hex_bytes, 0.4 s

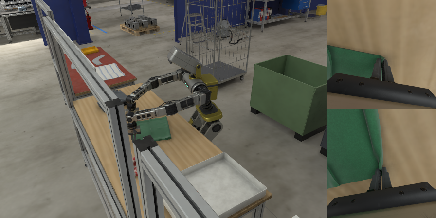R -319 1162 1775, -1 100 0, -99 -1 -12, 6. L -288 1162 1514, -1 100 0, -99 -1 -12, 6. Base. Camera 1977, -3 51 86, 100 6 0

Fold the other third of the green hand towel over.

8097D66F3800800800F3E7FE7D06FF80180F819F49800800800
